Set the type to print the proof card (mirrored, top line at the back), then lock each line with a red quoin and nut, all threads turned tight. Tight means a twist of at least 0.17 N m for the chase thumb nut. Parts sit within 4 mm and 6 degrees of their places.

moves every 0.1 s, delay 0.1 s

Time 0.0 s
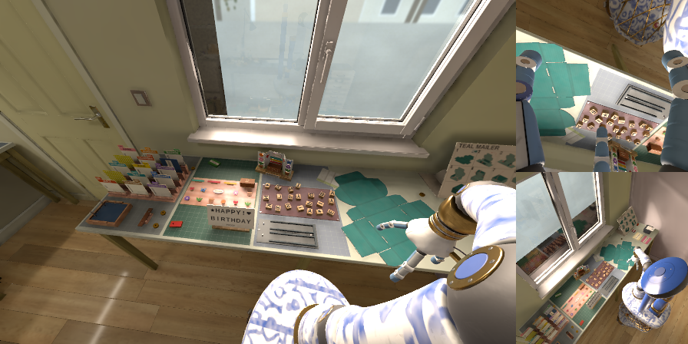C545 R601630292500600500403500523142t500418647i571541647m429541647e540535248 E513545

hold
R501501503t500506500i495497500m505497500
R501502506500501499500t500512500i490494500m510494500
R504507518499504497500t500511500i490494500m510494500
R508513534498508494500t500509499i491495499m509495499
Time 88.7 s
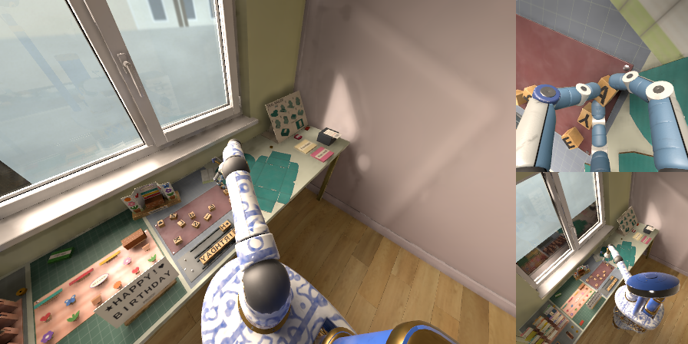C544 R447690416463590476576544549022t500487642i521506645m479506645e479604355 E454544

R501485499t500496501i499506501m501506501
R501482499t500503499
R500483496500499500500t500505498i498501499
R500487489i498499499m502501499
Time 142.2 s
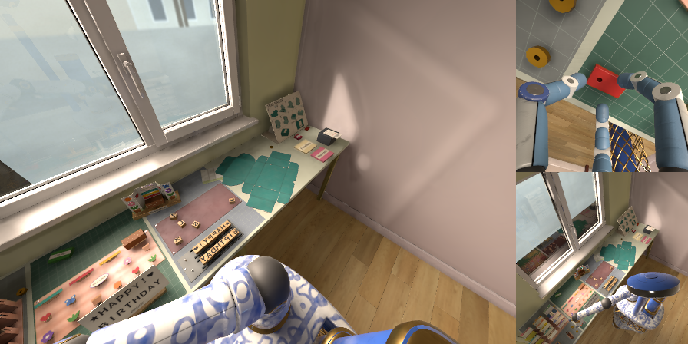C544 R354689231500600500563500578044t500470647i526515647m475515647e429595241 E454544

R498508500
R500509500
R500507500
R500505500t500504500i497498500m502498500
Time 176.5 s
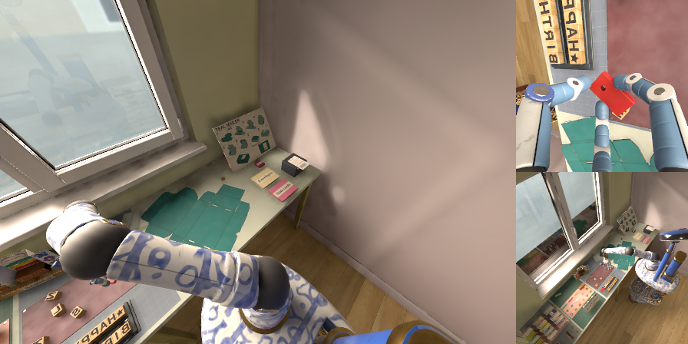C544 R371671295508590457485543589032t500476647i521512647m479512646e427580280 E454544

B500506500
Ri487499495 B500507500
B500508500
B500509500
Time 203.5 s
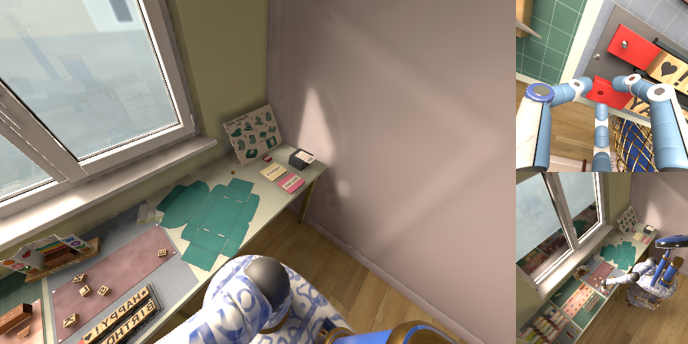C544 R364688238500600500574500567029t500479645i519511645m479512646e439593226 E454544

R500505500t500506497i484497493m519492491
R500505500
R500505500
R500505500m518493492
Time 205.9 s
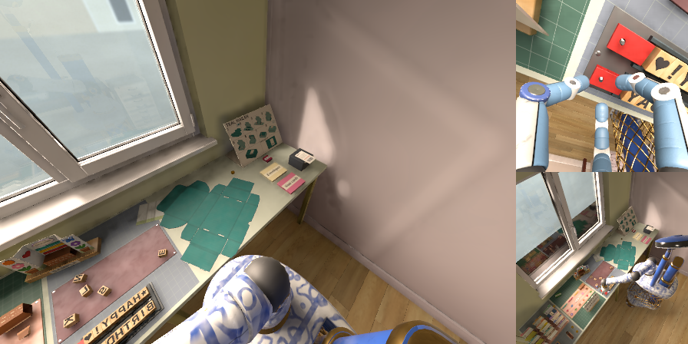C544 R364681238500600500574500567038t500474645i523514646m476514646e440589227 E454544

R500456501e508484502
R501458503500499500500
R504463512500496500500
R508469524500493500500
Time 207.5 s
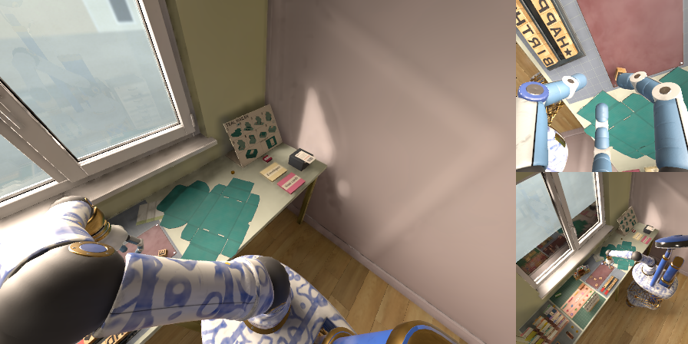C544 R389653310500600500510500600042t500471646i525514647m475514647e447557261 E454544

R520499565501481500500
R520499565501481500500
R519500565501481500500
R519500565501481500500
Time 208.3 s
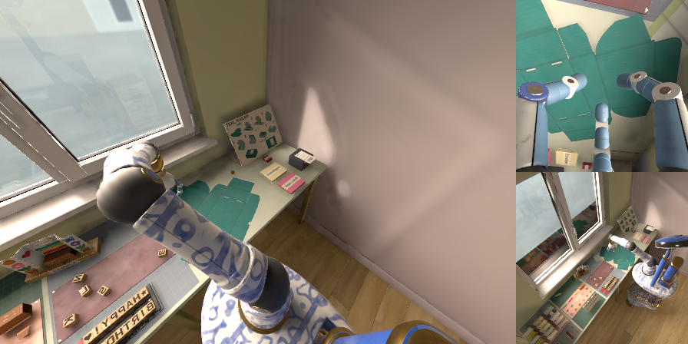C544 R407652366500600500454500589042t500471646i525514647m475514647e444563298 E454544

R519500565501481500500
R519499564501482500500
R517500558501483501500
R514501550501486501500
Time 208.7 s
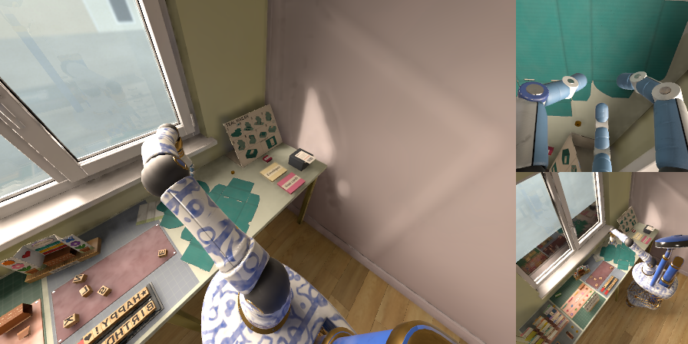C544 R416652394501600499431501572042t500471646i525514647m475514647e447574320 E454544

R509505533501491501500
R504511518501495501500
R501516507
R500521502501499500500
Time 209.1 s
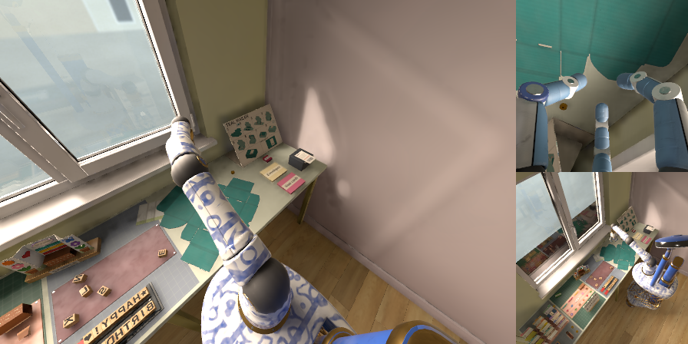C544 R421655409500600499421500561042t500471646i525514647m475514647e452585334 E454544

R500521500
R500518499
R500511499
R500505500
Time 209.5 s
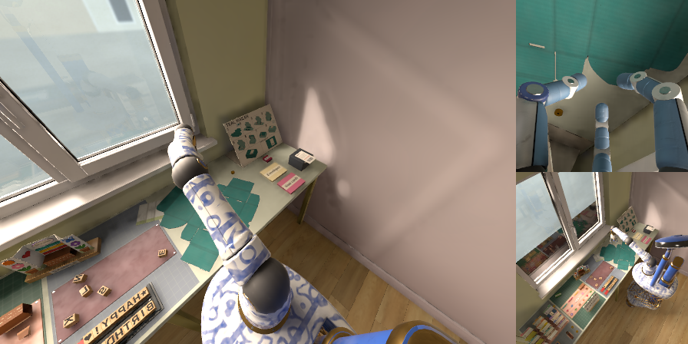C544 R421664410500600500420500560042t500471646i525514647m475514647e451588335 E454544

hold
hold
hold
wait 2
B500494500
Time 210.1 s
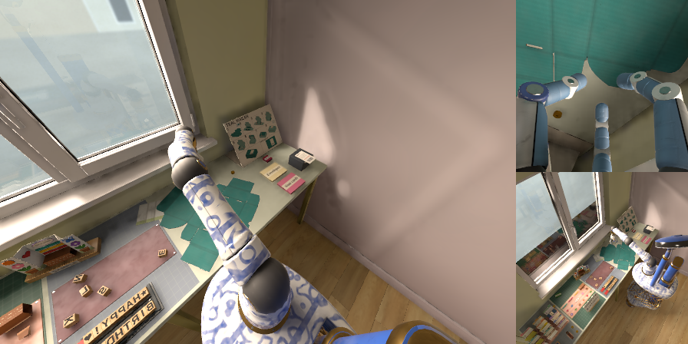C544 R421665410500600500420500560042t500471646i525514647m475514647e450588335 E454544

B500483500
R501500501 B501471499
B501462499
B501454499
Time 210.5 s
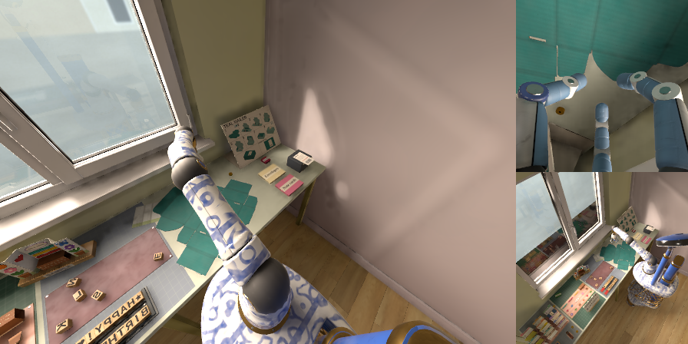C544 R421665410500600500420500560042t500471646i525514647m475514647e450588335 E454544

B501448500
B501445499
B501445499
B502448499
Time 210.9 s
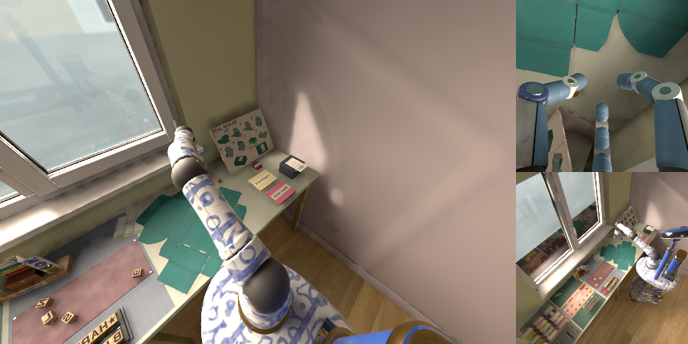C544 R421665410500600500420500560042t500471646i525514647m475514647e450588334 E454544

B502453500
B501461500
B500471500
B500482499
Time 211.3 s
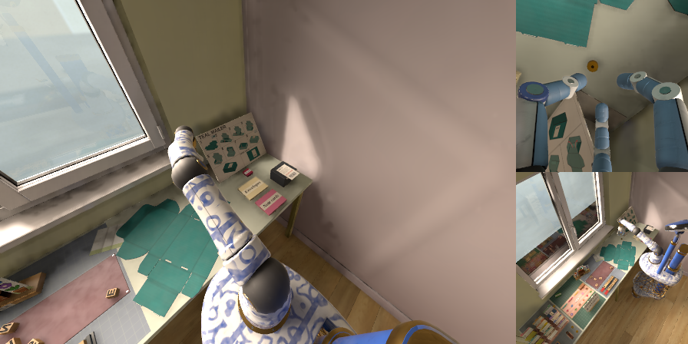C544 R421665409500600500420500560042t500471646i525514647m475514647e450588334 E454544

hold
hold
hold
hold
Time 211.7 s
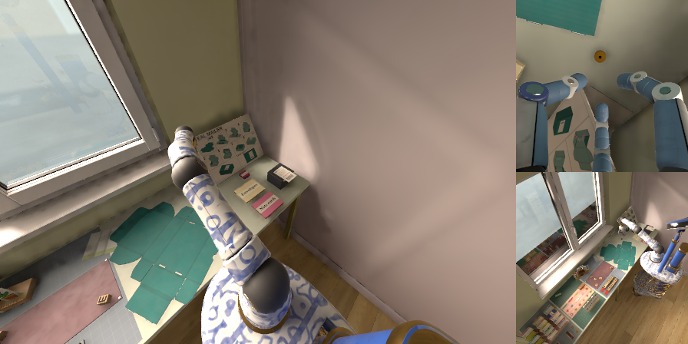C544 R421665410500600500420500560042t500471646i525514647m475514647e450588335 E454544

R500501500
R500507499
R501515499
R502527499
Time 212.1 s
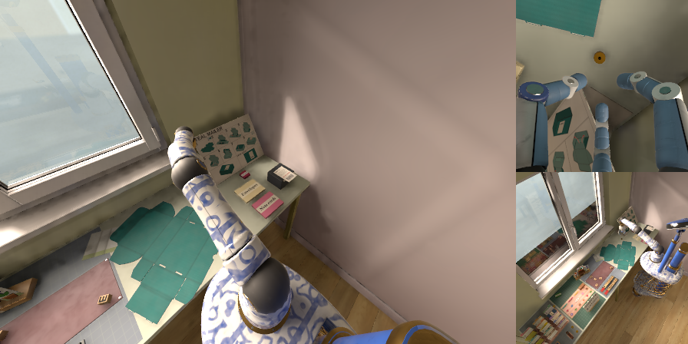C544 R421666410500600500420500560042t500471646i525514647m475514647e450588335 E454544

R503536497
R503534497
R503526498
R502519499
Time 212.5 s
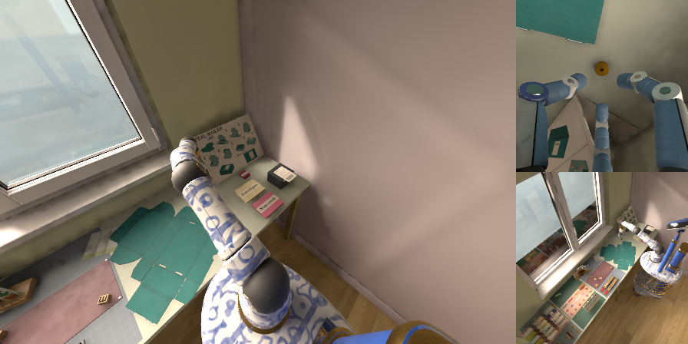C544 R422680409500600500420500560042t500471646i525514647m475514647e449592335 E454544

R500515499
R499511500
R500510500
R500506500
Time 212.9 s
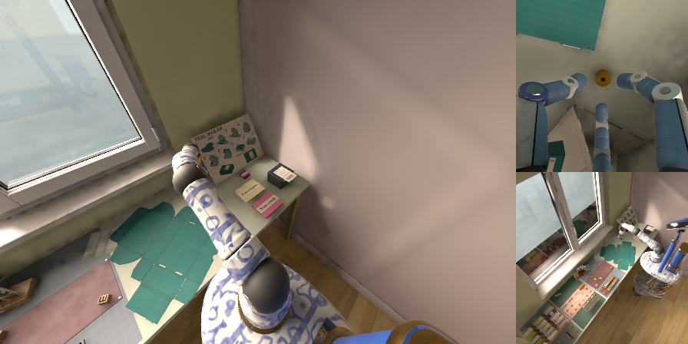C544 R422687408500600500420500560042t500471646i525514647m475514647e448595336 E454544

R500502500
hold
hold
R500501500
R500503500
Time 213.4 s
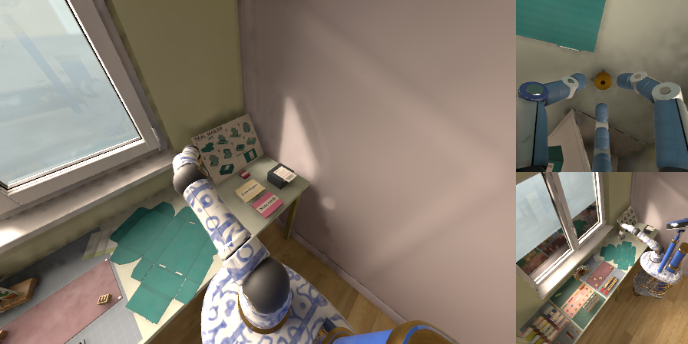C544 R422689408500600500420500560042t500471646i525514647m475514647e448596336 E454544

R500506500
R500508501
R500509501
R500509500t500502500i498499500m502499500
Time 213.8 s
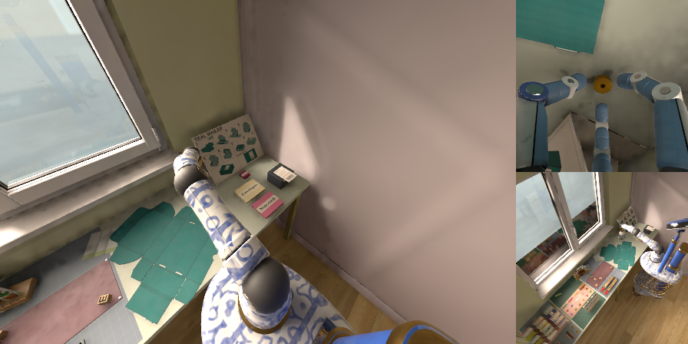C544 R422691409500600500420500560042t500471646i525514647m475514647e448598337 E454544

R500507499t500508500i493496500m507496500
R500504500t500512500i490494500m510494500
R500502500t500504500i497499500m503499500
Rt500504498i493496497m507496497
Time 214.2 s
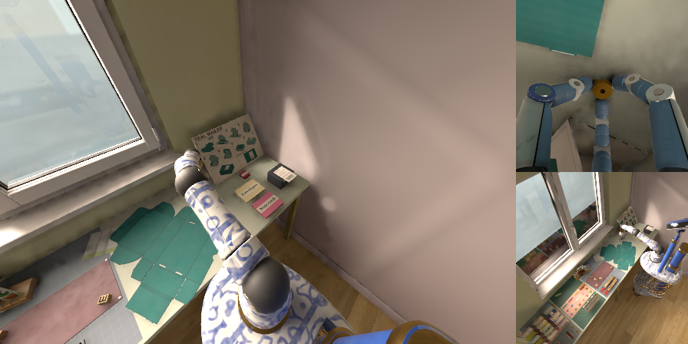C544 R422694409500600500420500560026t500480647i518511647m482510647e448600337 E454544

Rt500509496i488493494m512493494
Rt500514494i483490491m517490491
Rt500510496i488493494m512494495
Ri488492494
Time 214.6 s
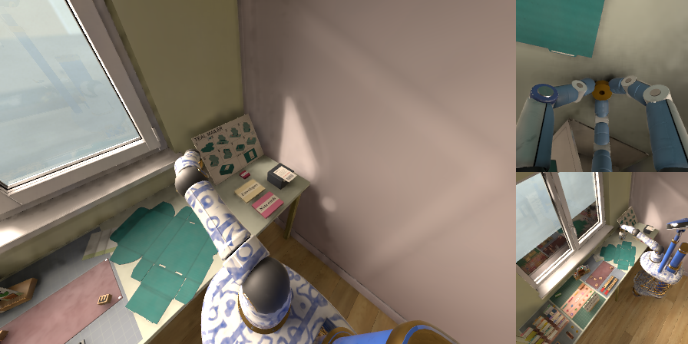C544 R422694408500600500420500560019t500482645i515509645m486508645e448600337 E454544

R500497500
R500493500
R500480500
R501467500
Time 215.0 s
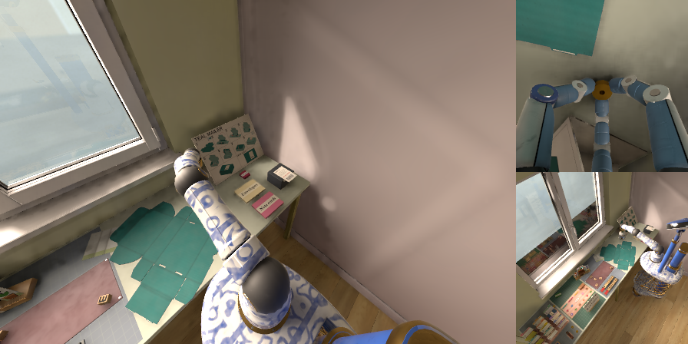C544 R422692408500600500420500560019t500482645i515509645m486508645e448599337 E454544

R501455499
R501449500e503478492
R502450500500498500500t500510496i487492493m512494494e504479493
R506455498499495500500t500511496i485491492m513493493e506479494
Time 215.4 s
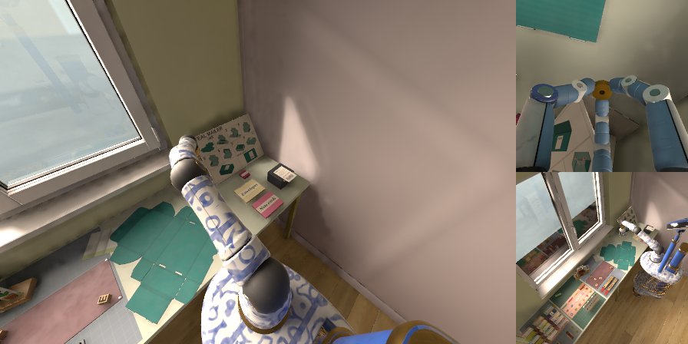C544 R423672409500600501420499560019t500482645i515509645m486508645e449589334 E454544

R520466496499487500500t500511495
R535479494500478500500
R550490492500468500500
R560497490500461499500
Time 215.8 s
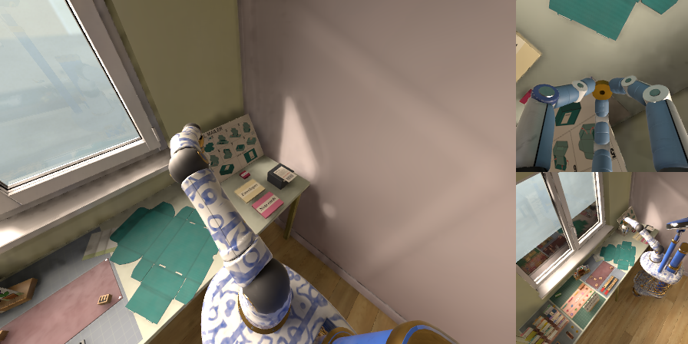C544 R433660407499600501408499538019t500483646i515509645m486508645e454578331 E454544

R565500489500459499500
R565500489500458499500
R566499489500457499500
R566499490500457499500
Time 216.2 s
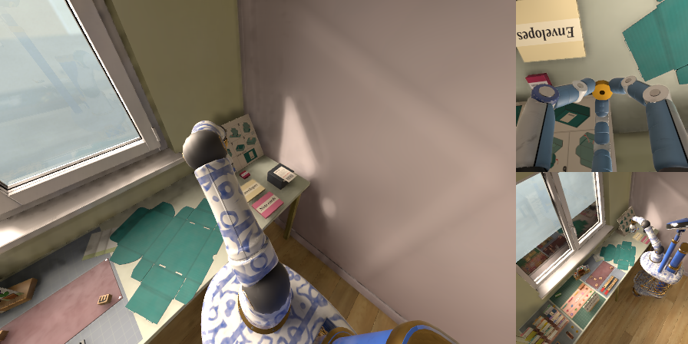C544 R461660401500600501403500478018t500483646i515509645m486508645e468563328 E454544

R566500490500457500500
R565500490500457500500e535487498
R565499489500457499500
R563499490500459499500
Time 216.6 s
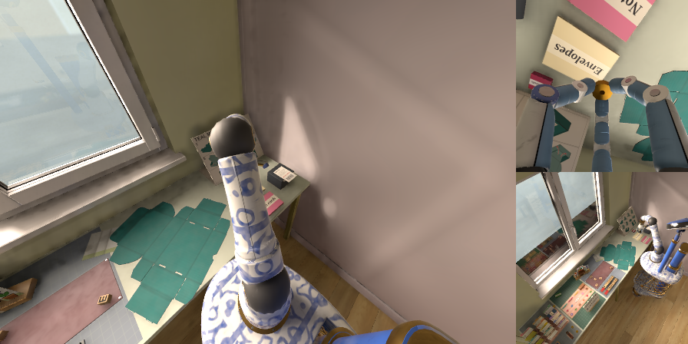C544 R490660396499600501435500424018t500483645i515509645m486508645e484555326 E454544

R553500491499466499500e539493498
R541501493499473499500e547495498
R535500494500477499500e560498495
R535500495500478500500i486490492m514494493e571503492
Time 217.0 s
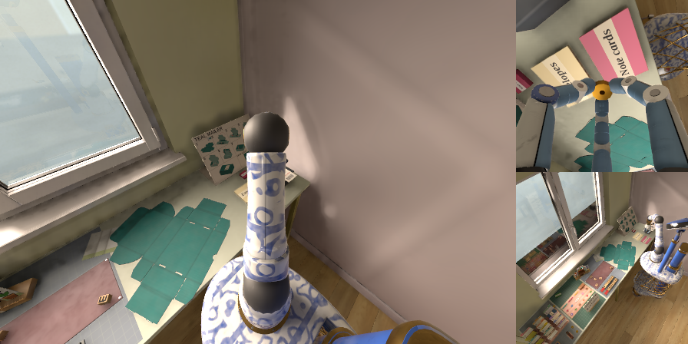C544 R511660392500600499478499402018t500483645i515509645m486508645e502552325 E454544

R536499495500477500500e578512489
R536499495500477500500e583522486
R535498496500479500500e581532484
R528498498501484500500e566534486
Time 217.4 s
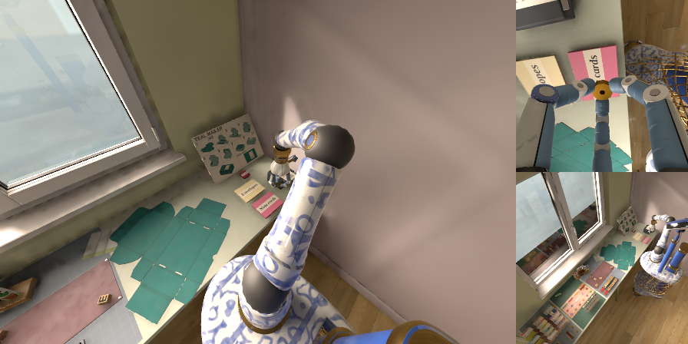C544 R526660389500600499512499401018t500483646i516509645m486508645e534556321 E454544

R518498499501489500500e545529490
R508499500e522516495
R502500500e507506499
R499500500500500500500e501501500
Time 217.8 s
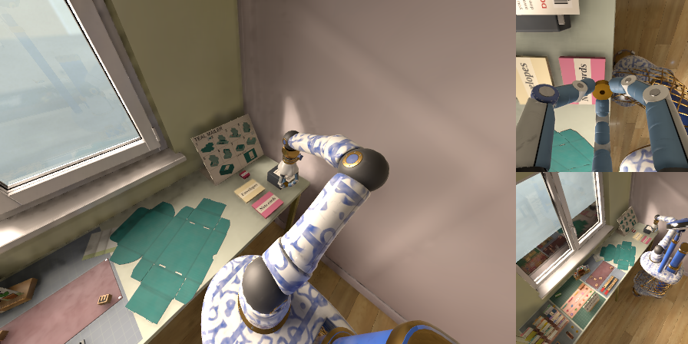C544 R533660389500600500526500403018t500483646i516509646m486508645e555568316 E454544

hold
hold
R500499500
R500494500e499493500
R500485500e500485500
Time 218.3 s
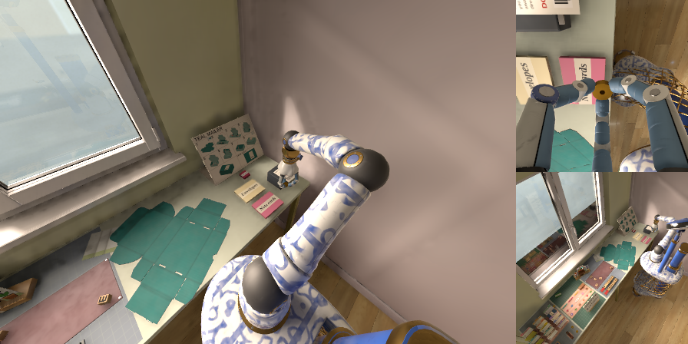C544 R533659389500600500526500403018t500483646i516509646m486508645e555568316 E454544

R499478500e500479500
R500474500e499477499
R500475500e499477499
R500477500t501511495i484491492m513493493e500478499
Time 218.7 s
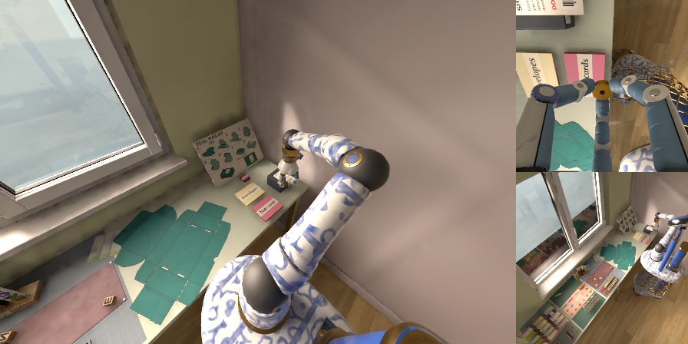C544 R533658389500600500526500403018t500483646i516509646m486508645e555569316 E454544

R500479500e500479500
R500484500e501481501
R500491500e501488502
hold
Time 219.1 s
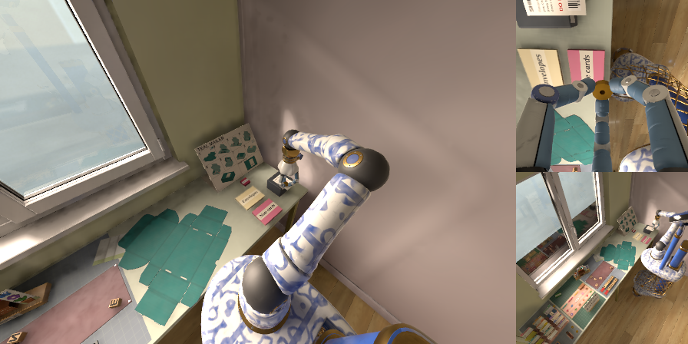C544 R533659389500600500526500403018t500483646i515509646m486508645e555569316 E454544

hold
hold
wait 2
B500501500
B500504500
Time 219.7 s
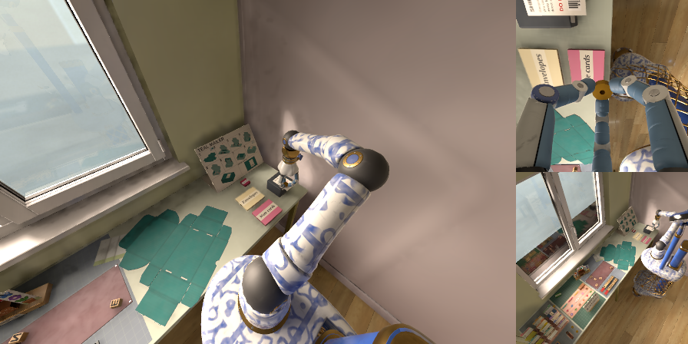C544 R533659389500600500526500403018t500483646i515509646m486508645e555568316 E454544

B500508500
R499500499 B501512500
B501515500
B501518500
